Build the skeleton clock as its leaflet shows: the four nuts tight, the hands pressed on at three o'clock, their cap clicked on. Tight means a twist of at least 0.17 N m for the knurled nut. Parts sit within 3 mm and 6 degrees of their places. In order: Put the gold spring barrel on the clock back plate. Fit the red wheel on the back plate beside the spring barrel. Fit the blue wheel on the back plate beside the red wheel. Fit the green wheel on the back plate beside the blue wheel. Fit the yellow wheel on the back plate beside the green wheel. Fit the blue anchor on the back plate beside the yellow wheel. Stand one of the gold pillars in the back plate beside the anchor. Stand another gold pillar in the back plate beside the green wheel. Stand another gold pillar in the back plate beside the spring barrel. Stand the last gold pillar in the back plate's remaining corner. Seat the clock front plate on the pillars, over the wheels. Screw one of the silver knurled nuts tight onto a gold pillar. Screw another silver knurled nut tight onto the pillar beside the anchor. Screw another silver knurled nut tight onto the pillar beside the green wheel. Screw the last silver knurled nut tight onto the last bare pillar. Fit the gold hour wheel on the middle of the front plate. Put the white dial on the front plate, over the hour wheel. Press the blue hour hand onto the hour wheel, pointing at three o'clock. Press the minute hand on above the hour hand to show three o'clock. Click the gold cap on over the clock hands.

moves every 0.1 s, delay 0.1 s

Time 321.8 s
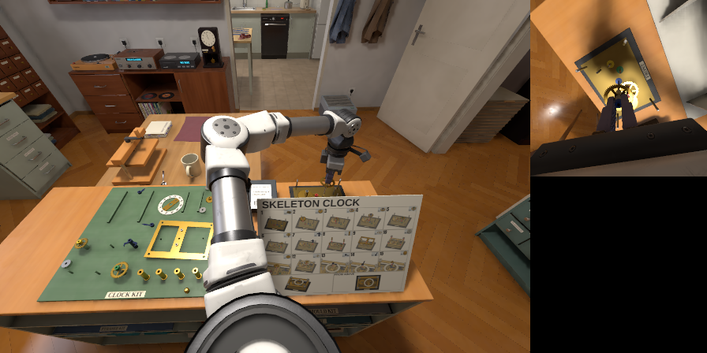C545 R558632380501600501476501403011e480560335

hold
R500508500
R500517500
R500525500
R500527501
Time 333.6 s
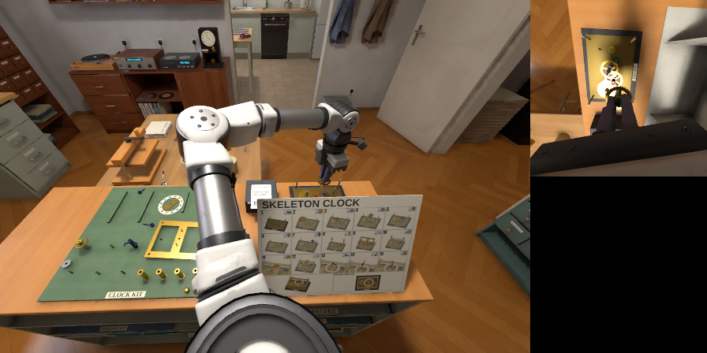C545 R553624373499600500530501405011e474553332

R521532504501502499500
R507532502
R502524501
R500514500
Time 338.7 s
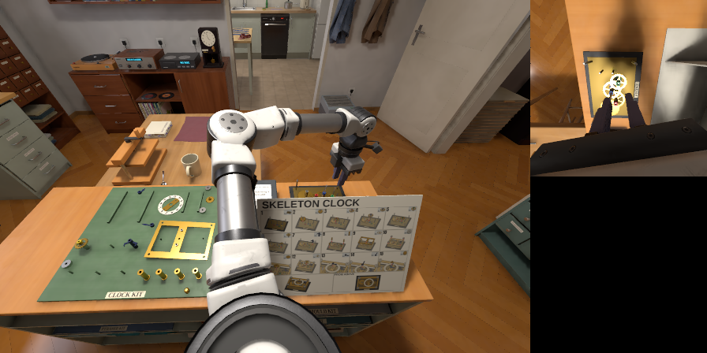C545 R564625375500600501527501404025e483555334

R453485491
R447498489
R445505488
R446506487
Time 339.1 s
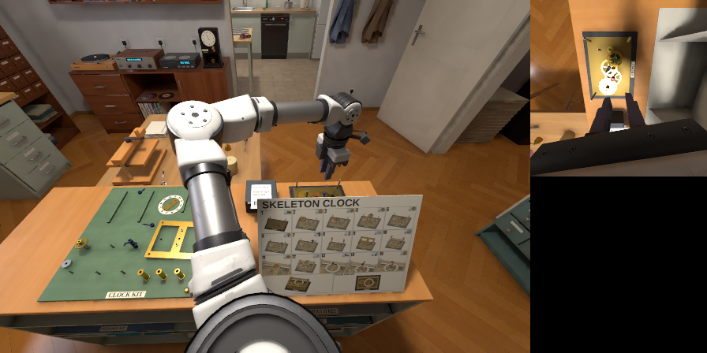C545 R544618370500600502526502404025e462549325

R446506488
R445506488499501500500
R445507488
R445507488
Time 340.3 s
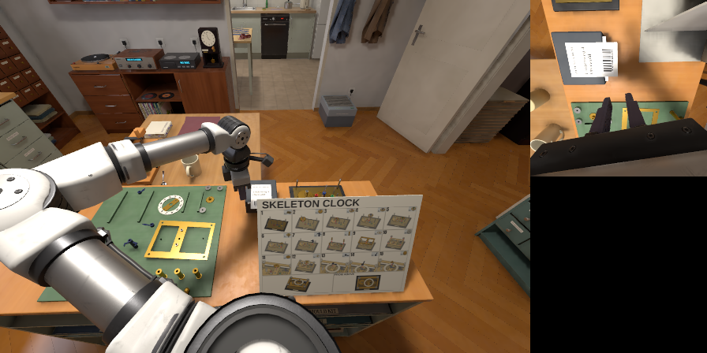C545 R476625355501600501525501403025e420553282

R445506488500501501500
R445506488
R445506488
R445507488
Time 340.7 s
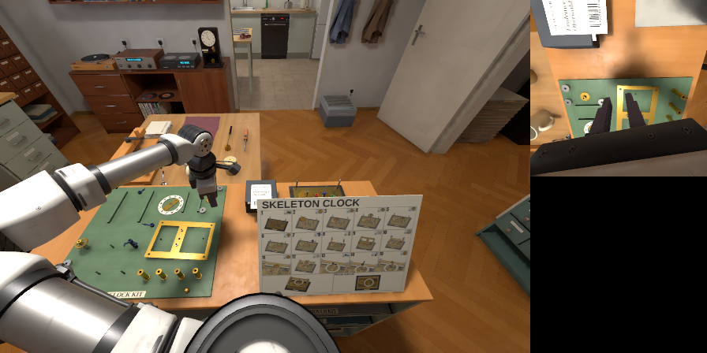C545 R456627350500600501524501403025e415554270

R445507488
R446506489500501500500
R445506489
R445506488
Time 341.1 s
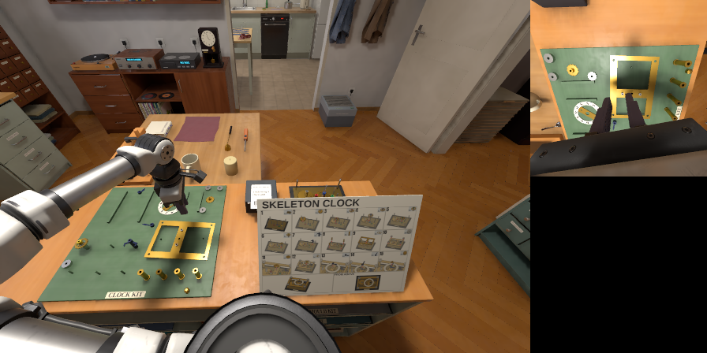C545 R433630345500600501523501403025e412557258

R445507488500500500500
R446506488
R445506488
R445507488
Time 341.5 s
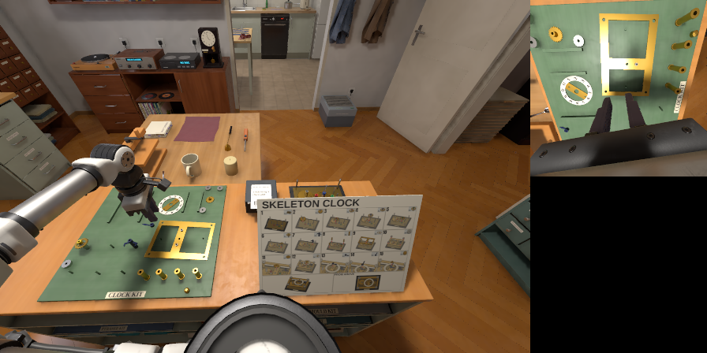C545 R410633340500600501523500403025e411561250

R445507488
R445506488500501500500
R445506489
R445507489
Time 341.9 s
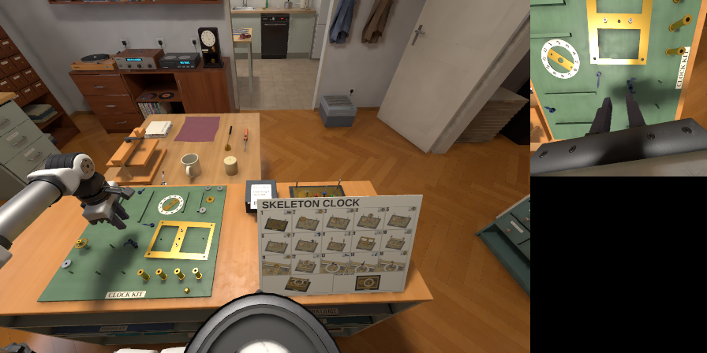C545 R387635335501600500522500402025e410565248

R446507489
R446507488
R450507489
R457508491500501501500
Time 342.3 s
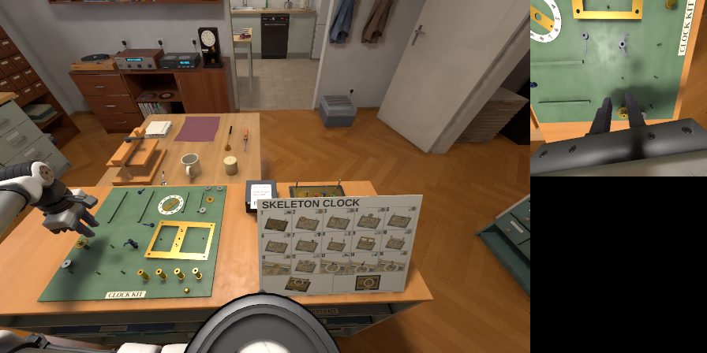C545 R365638329501600500522500402025e410569252

R470511495
R482512497
R491510499
R496505500
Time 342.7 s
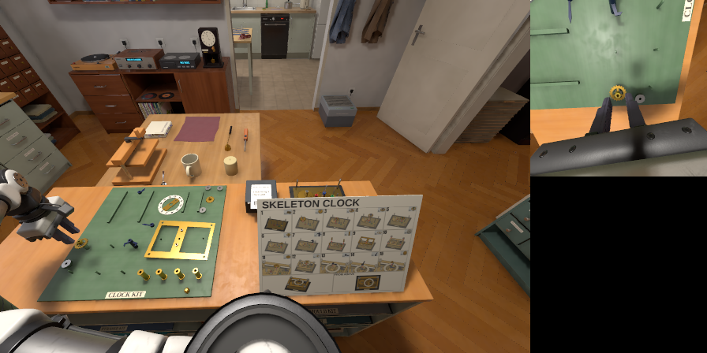C545 R351642326501600500521500402025e410574259

hold
hold
hold
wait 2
R500510501
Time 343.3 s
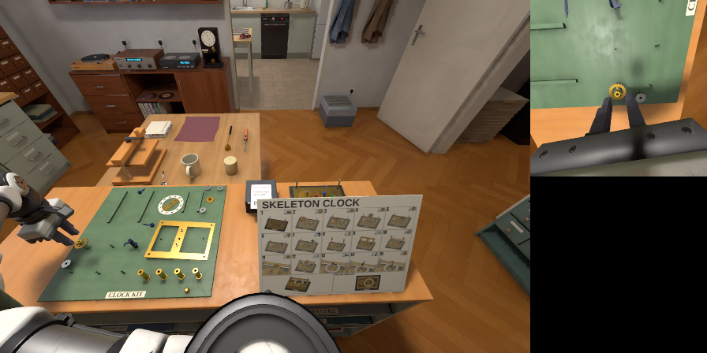C545 R350643326500600500521500402025e410575259

R501518503
R501521502
R500516501
R500509500
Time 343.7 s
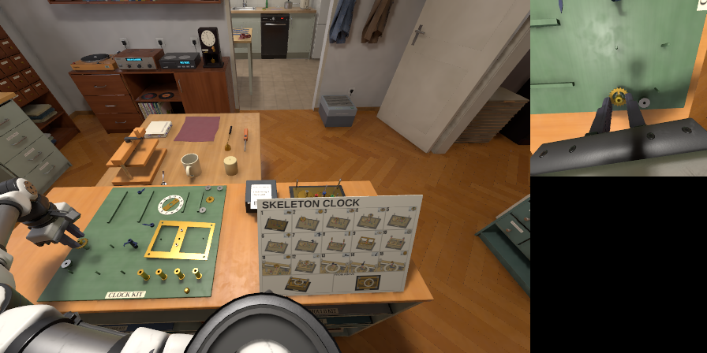C545 R350650327500600500521500402025e410578260

hold
hold
hold
R500500500500500500475
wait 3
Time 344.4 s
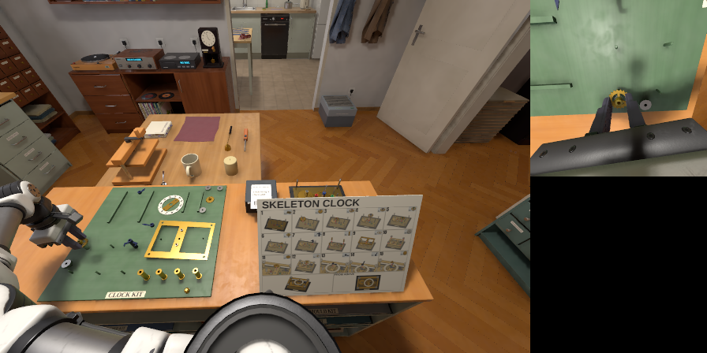C545 R350651327500600500521500402024e410579261

hold
hold
hold
hold
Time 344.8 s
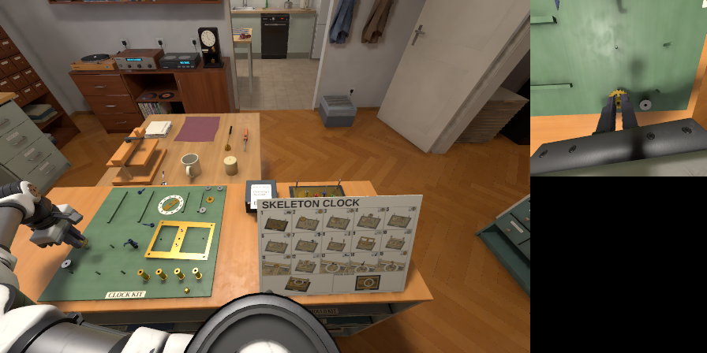C545 R350651327500600500521500402011e410579261

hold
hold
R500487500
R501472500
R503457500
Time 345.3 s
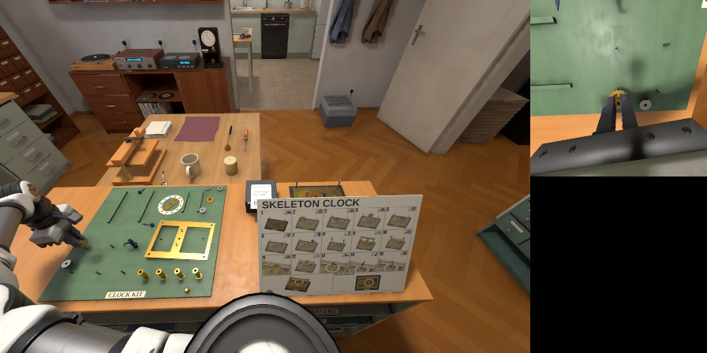C545 R351650327500600500521500402011e410578260

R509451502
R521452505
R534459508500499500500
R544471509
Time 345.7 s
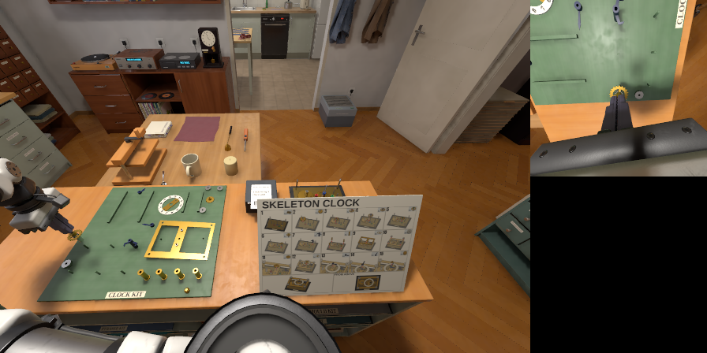C545 R357629328499600500521500402000e411565255

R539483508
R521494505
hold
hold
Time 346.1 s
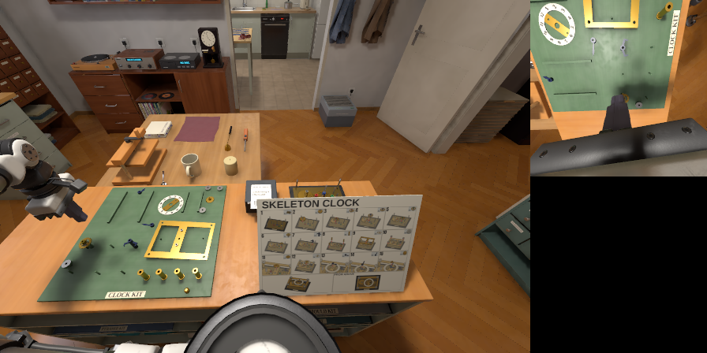C545 R369623331499600500522501402000e411561251

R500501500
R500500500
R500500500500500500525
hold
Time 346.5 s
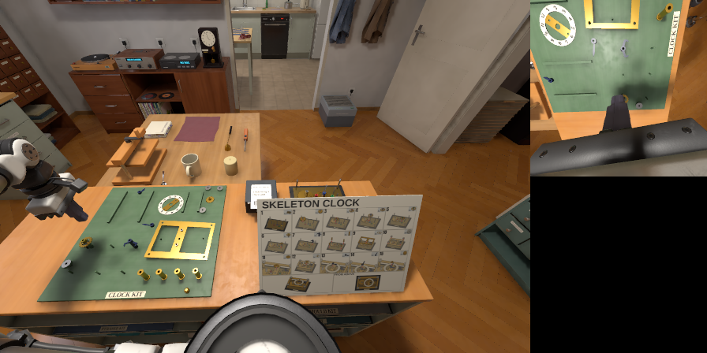C545 R369623331500600500522500402000e411561251

hold
hold
hold
hold
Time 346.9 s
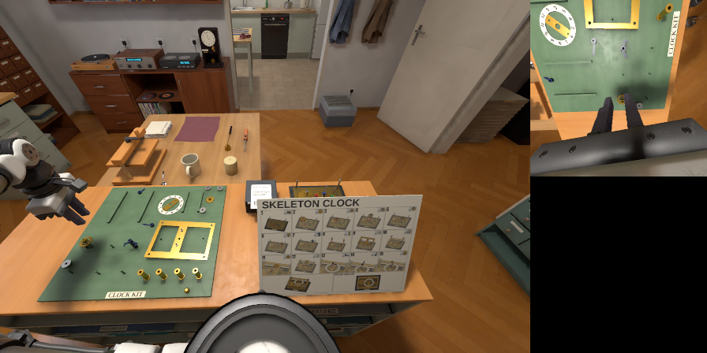C545 R369623331500600500522500402025e411561251

hold
hold
hold
hold
R491498498
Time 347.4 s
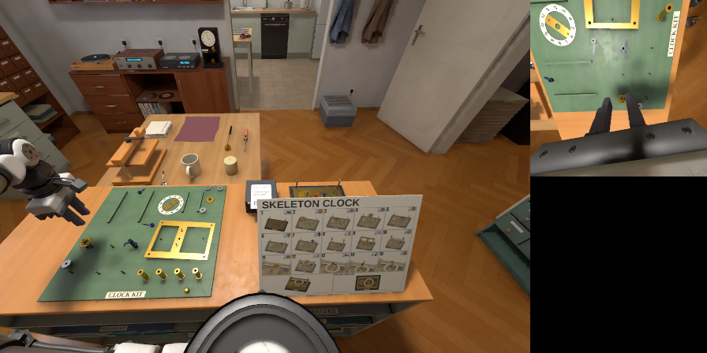C545 R369623331500600500522500402025e411561251

R480499495500499500500
R471511493500498500500
R468526493500498500500
R475537495500498500500
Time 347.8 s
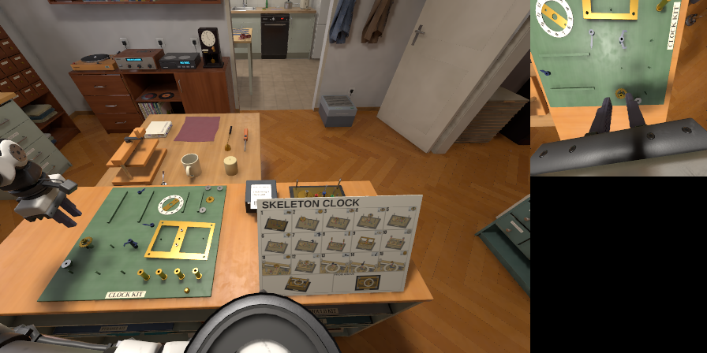C545 R362624330500600500523500403025e411563253

R485539497
R493532498500499500500
R497523499
R499513500500499501500
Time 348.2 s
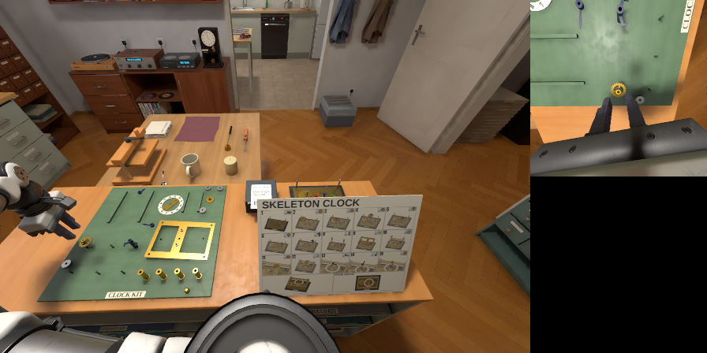C545 R354638328500600500525500403025e410572257

R500507500
hold
hold
R500500500
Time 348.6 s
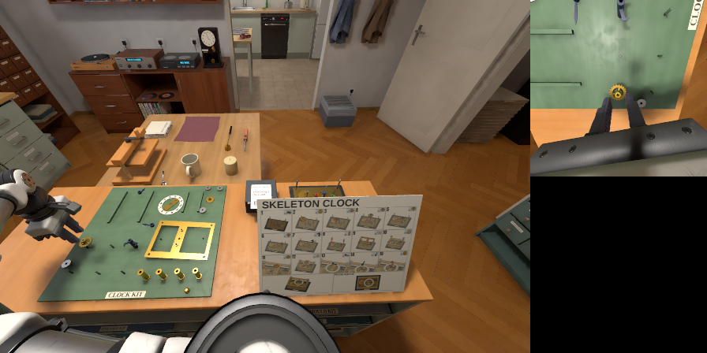C545 R354642328500600500526500403025e410573257

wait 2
R499511501
R497521501
R497523501
R498517501
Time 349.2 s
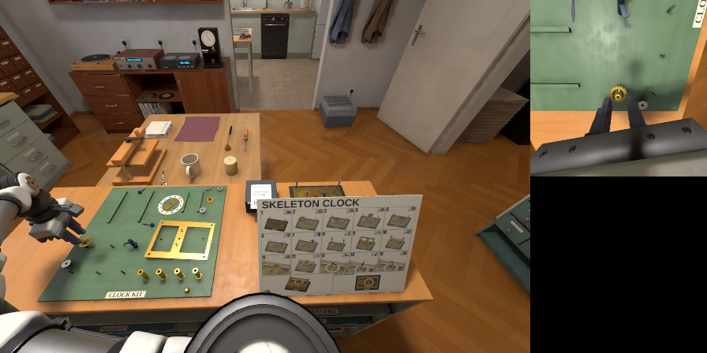C545 R353646328500600500526500403025e410576258

R500509501
R501503500
hold
R500500500
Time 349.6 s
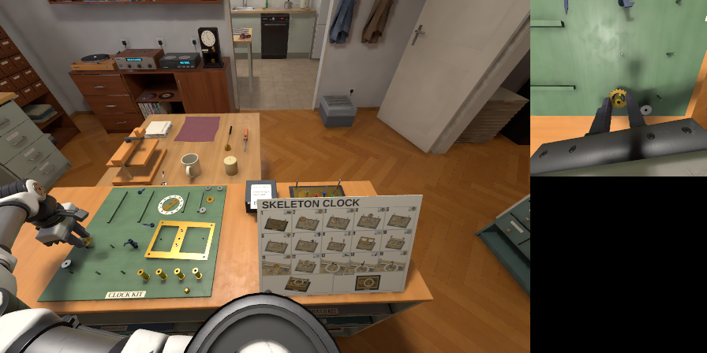C545 R353651328500600500526500403025e410578259

R500500500500500500475
hold
R500500500
hold
hold
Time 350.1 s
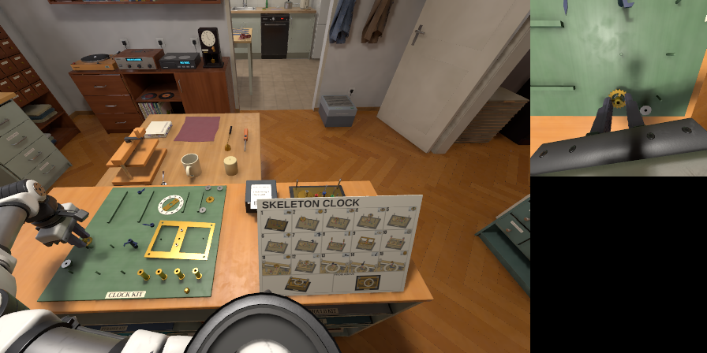C545 R353651328499600500526500403011e410578259

hold
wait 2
R500486500
R501471500
R504456501
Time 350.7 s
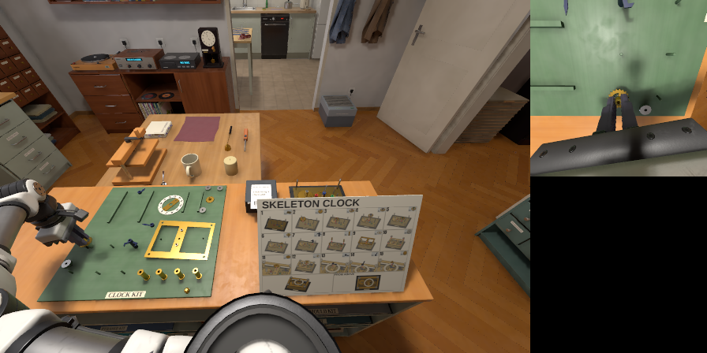C545 R353647328499600500526500403010e410575258

R511450502
R523451505
R536459508
R547471510
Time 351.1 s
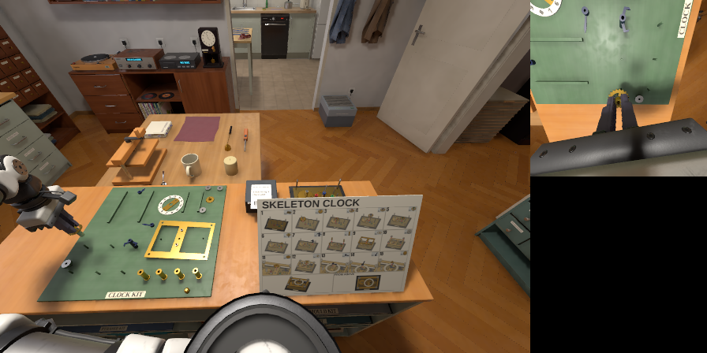C545 R358630329499600500526501403010e410567255

R553482511
R556491512
R557497513
R558499513
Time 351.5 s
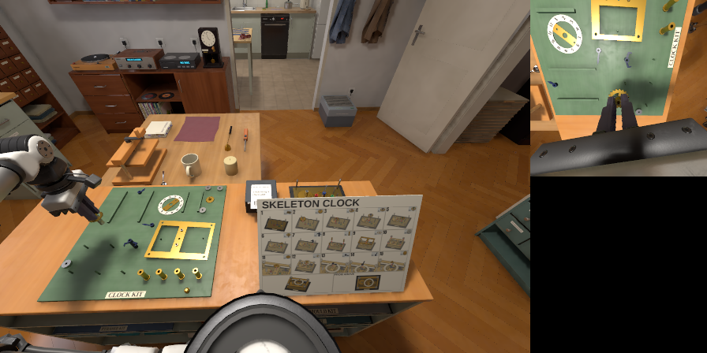C545 R382621335499600500526501403010e411558249

R558500514
R558500514
R558500513
R557500513500499500500
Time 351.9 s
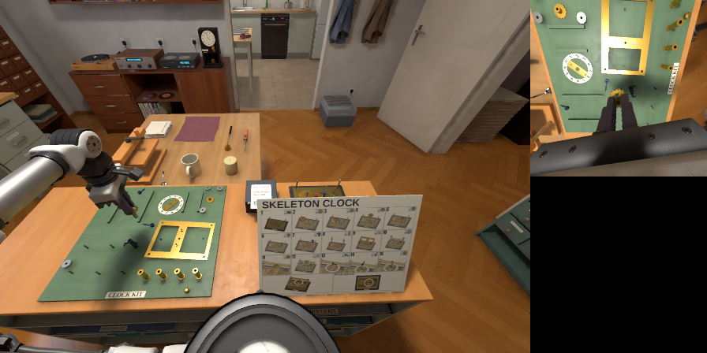C545 R402622340499600500526501403010e412556250

R557500513
R557500513
R557499513
R557499513
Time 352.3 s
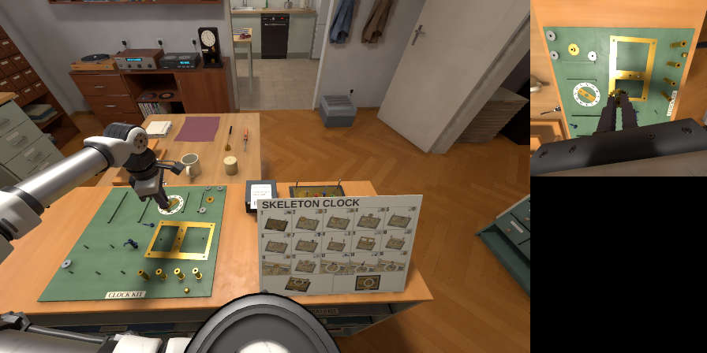C545 R429622346499600501527501404010e414552258

R557500513
R557500513
R557500513
R557500513
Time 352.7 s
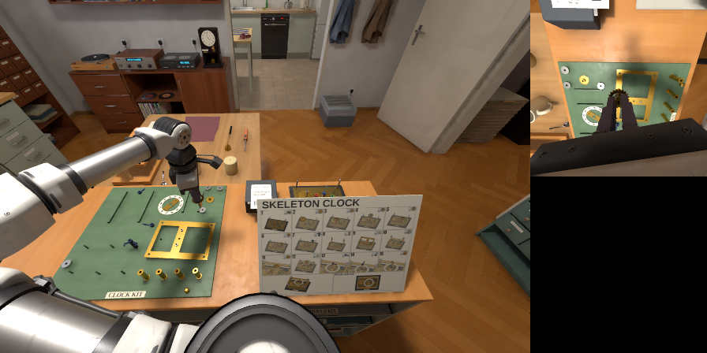C545 R453622351499600501527501404010e417550271

R557500513
R557500513
R557500513
R557500513
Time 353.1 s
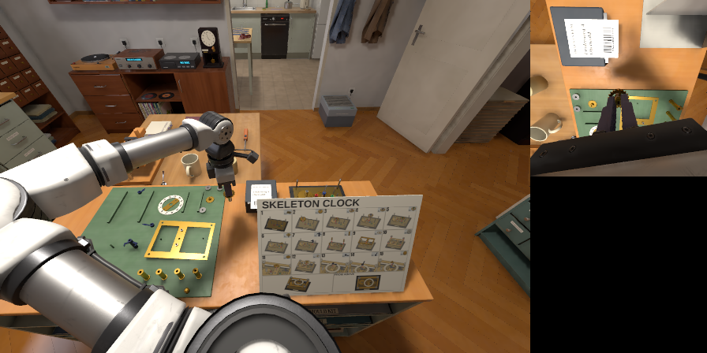C545 R474622356500600501527501404010e422549284

R556499513500500500500
R556499513
R556500513
R557501513
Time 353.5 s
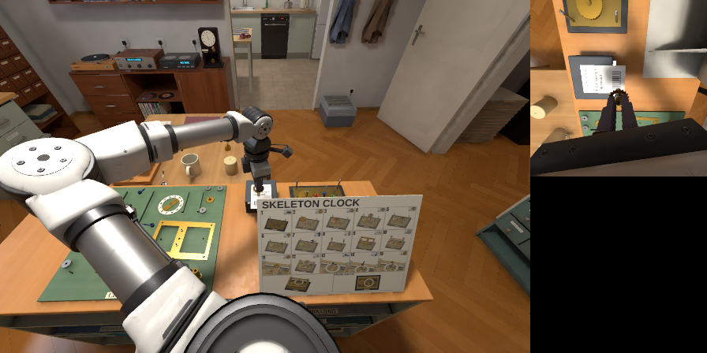C545 R500622363500600501527501404010e436548305

R557500513
R557500513
R557500513
R557500513
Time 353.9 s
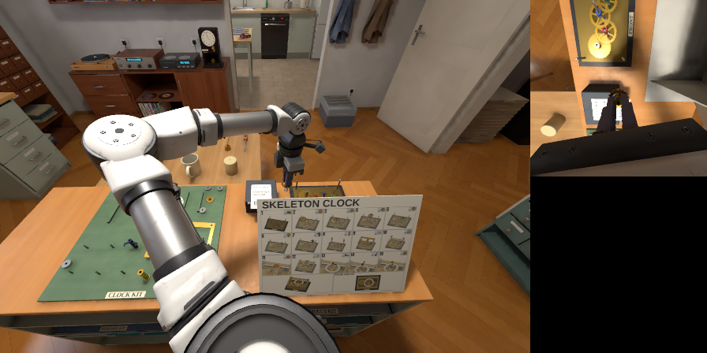C545 R521622367500600501527501404010e448549316

R557500513
R557500513
R557501513
R556506513
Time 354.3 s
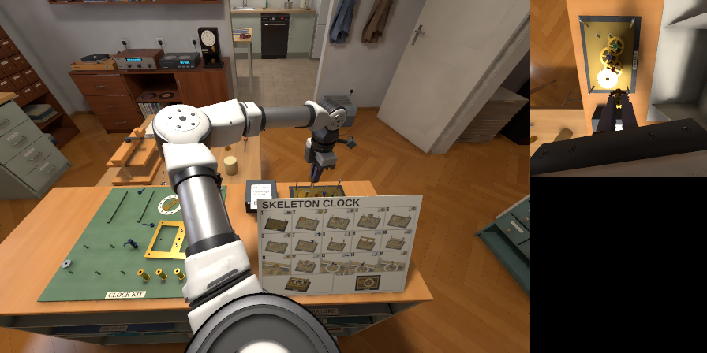C545 R548622374500600501527501404010e472552330

R553513513501499500500
R543523511
R531531508
R517531504
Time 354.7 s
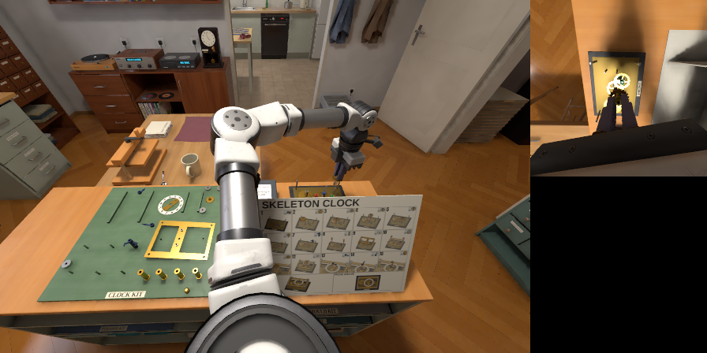C545 R566627378499600501528501404010e487556335

R506525502
R501514501
R500506500
R500502500
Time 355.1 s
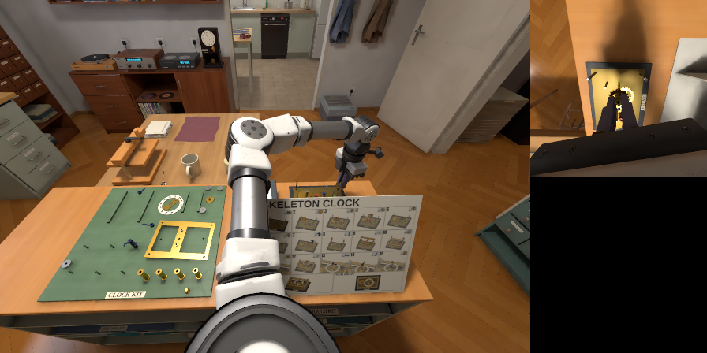C545 R571637379500600502528502404010e492562337

hold
hold
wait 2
R500501500
R500503500
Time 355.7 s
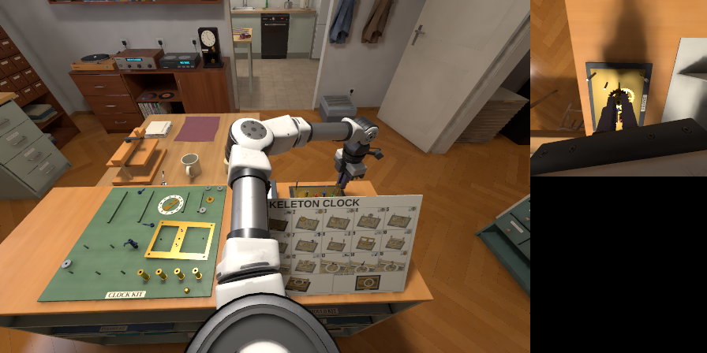C545 R571638379500600502528502404010e492562337

R500505500
R500506500
R500506500
R500506499
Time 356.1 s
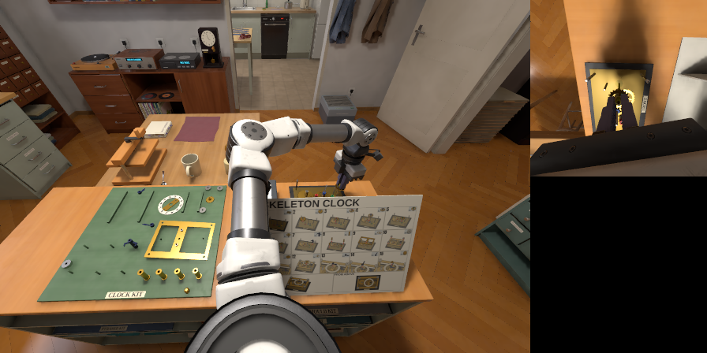C545 R571640379500600502528502404010e492563337

R500500500
hold
hold
hold
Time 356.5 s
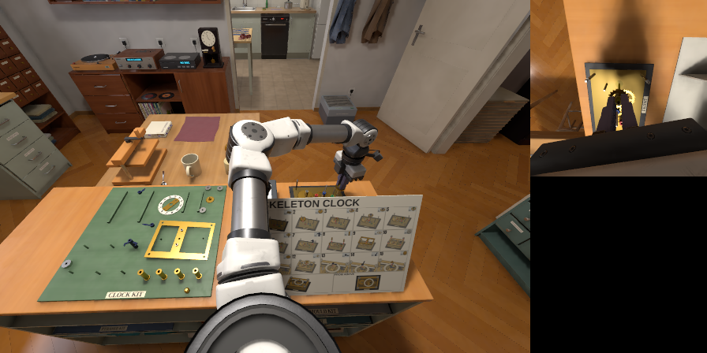C545 R571640379500600502528502404010e492563337

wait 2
R500500499
R500500498
R500500498499500500500
hold
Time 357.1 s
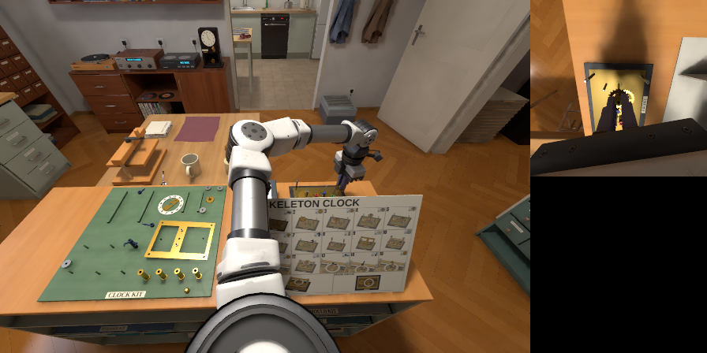C545 R571640379500600502528502404010e492563337

R500501500
R500502500
R500503500
R500506500
R500508500
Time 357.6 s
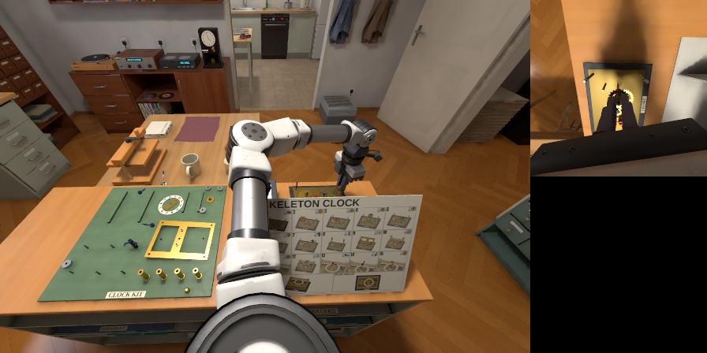C545 R571640379500600501528501404010e492564337

R500500500
hold
hold
hold
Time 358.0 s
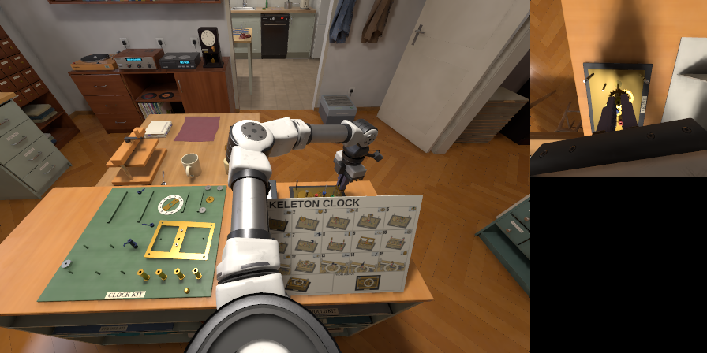C545 R571639379500600501528501404010e492563337

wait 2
R500500501
hold
R500501502501500500500
hold
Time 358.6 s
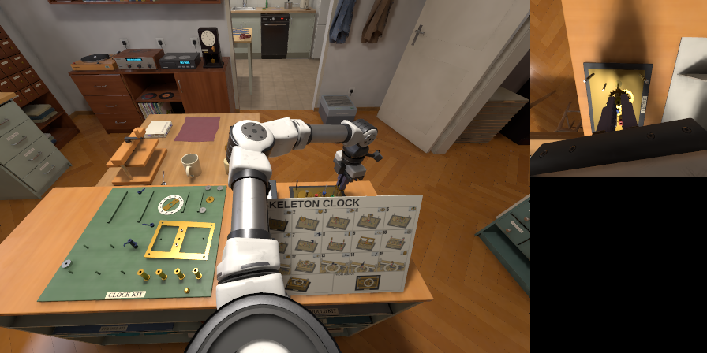C545 R571640379500600501528501404010e492564337

R500501501
R500502500
R500503499
R500505500
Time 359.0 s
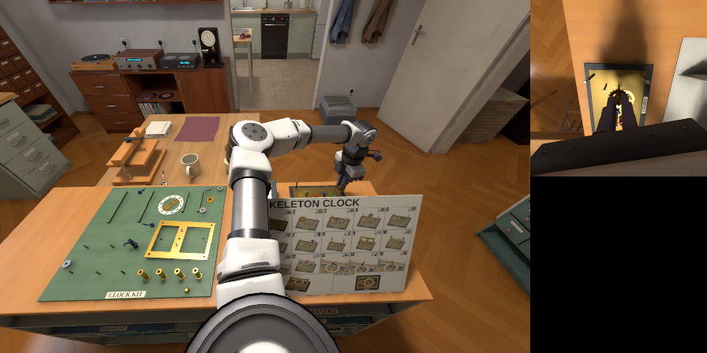C545 R571640379500600502528502404010e492564337

R500505500
R500506500
R500506500
R500506500
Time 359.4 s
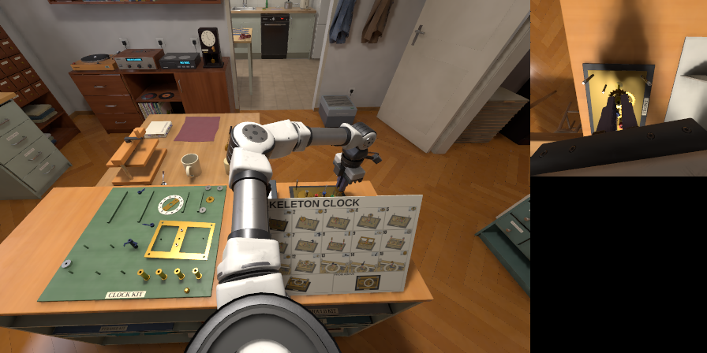C545 R571642379500600502528502404010e493565337

R500506500
R500506500
R500506500
R500506500
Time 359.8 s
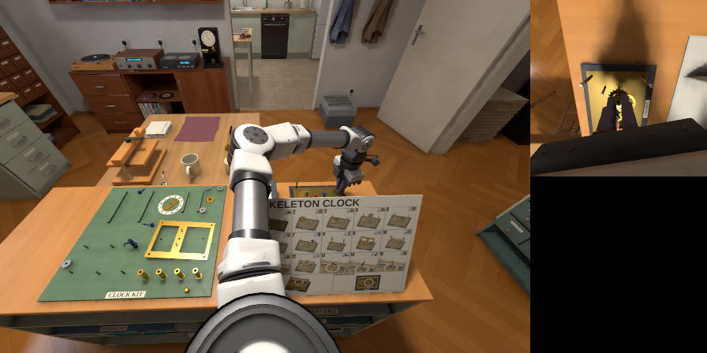C545 R571645379500600502528502404010e493566338

R500506500
R500505500
R500506500
R500506500
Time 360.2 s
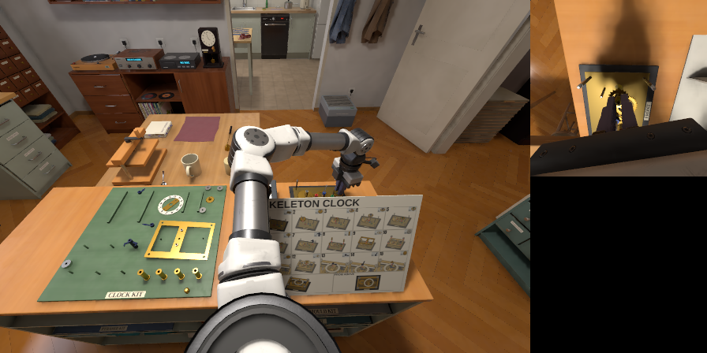C545 R571648379500600502528502404010e493568338

R500506500
R500506500
R500506500
R500505500
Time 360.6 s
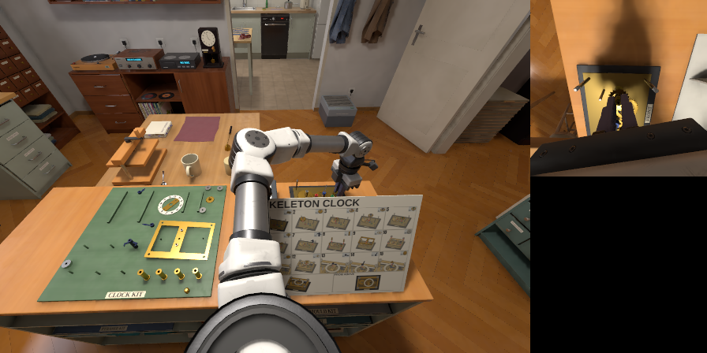C545 R571650379500600502528502404010e493569338

hold
R500502500
hold
hold
R500500500
hold
hold
hold
R500500500500500500511
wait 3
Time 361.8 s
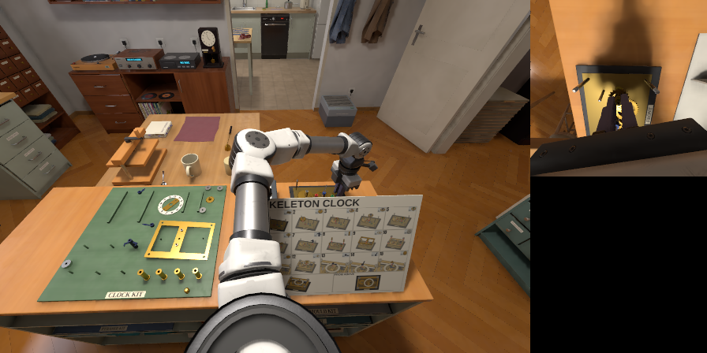C545 R571651379500600502528502404010e493569338

hold
hold
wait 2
R500487500500500500504
R498474500
